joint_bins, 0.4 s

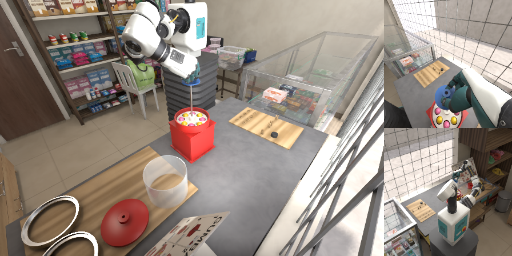R joints 37 72 74 110 -101 -8, 405 -500 347, -22 53 -82, 93 36 -2, 8, tips 15 31 124, 15 62 125, 7 45 63, -10 43 56, -22 42 51. Torso joints 432. Base. Camera 803 -963 584, -52 60 -61, 77 64 -3

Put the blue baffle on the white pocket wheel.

123 129 129 130 132 126 0 128 128 128 128 128 128 128 128 128 128 128 128 128 128 128 128 128 128 128
